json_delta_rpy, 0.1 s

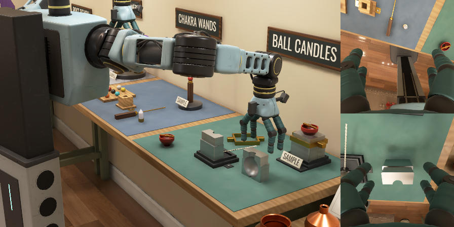R 346 -505 105, 0 0 -100, -20 -98 0, 87, tips 19 -51 131, 19 52 131, -19 52 131, -19 -52 131. L 385 109 295, 0 0 -100, 0 -100 0, 112, tips 19 66 131, 19 -66 131, -19 -66 131, -19 66 131. Camera -776 -1222 643, 68 65 -33, 69 -73 -1

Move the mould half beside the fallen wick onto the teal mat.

{"right": {"position": {"x": -2.6, "y": 11.5, "z": 4.7}, "rotation": {"roll": 0.0, "pitch": 0.0, "yaw": -0.3}}}
